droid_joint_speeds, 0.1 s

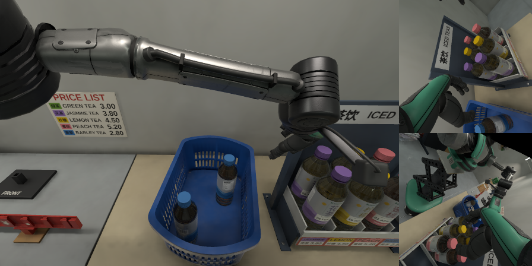R joints 67 92 -37 83 131 -112 -103, 361 -478 396, 24 8 -97, -29 96 1, 46, tips 15 16 124, 23 77 125, 6 77 125, -10 40 66, -22 39 60. L joints 123 0 -101 94 73 -59 36, 452 -191 328, 37 20 -91, -48 88 0, 45, tips 15 -17 124, 24 -77 126, 6 -77 125, -10 -41 66, -21 -39 59. Torso joints 243. Base. Head 0 28. Camera 147 0 592, 82 0 -58, 0 -100 0

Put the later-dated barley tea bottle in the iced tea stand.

[-0.02, 0.01, -0.02, 0.02, 0.00, 0.03, -0.01, 0.52, 0.000, 0.000, 0.000, 0.000, 0.000, 0.000, 0.000, 0.000, 0.000, 0.000, 0.000, 0.000, 0.000, 0.000, 0.000, 0.01, -0.08, -0.21, -0.21, -0.06, -0.49, 0.74, 0.53, 0.000, 0.000, 0.000, 0.000, 0.000, 0.000, 0.000, 0.000, 0.000, 0.000, 0.000, 0.000, 0.000, 0.000, 0.000, 0.008, 0.000, 0.000, 0.00, 0.00, 0.00]
